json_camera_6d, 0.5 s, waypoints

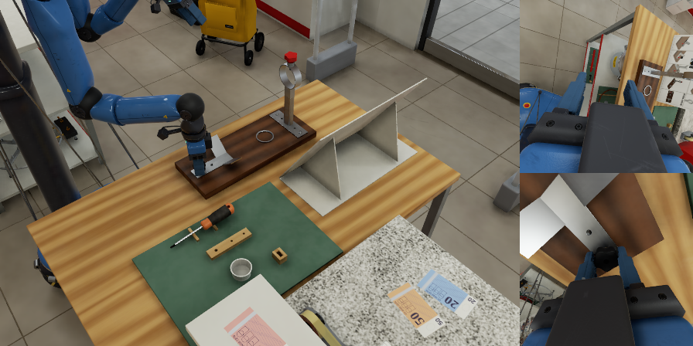R -183 -20 1439, 1 69 72, 20 70 -68, 37. L -214 -516 1626, 58 57 58, 58 21 -78, 62. Base. Camera 1073, -1 -69 -72
{"right": {"position": [-0.183, -0.020, 1.439], "rotation": [0.980, -0.149, 0.135, 0.201, 0.705, -0.681], "gripper": 0.037}, "left": {"position": [-0.214, -0.516, 1.626], "rotation": [0.564, -0.798, 0.210, 0.584, 0.207, -0.785], "gripper": 0.062}, "base": [0.000, 0.000, 0.000]}

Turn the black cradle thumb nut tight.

{"right": {"position": [-0.180, -0.020, 1.440], "rotation": [0.587, 0.577, -0.567, -0.809, 0.426, -0.405], "gripper": 0.027}, "left": {"position": [-0.214, -0.515, 1.627], "rotation": [0.565, -0.798, 0.210, 0.585, 0.207, -0.784], "gripper": 0.062}, "base": [0.000, 0.000, 0.000]}
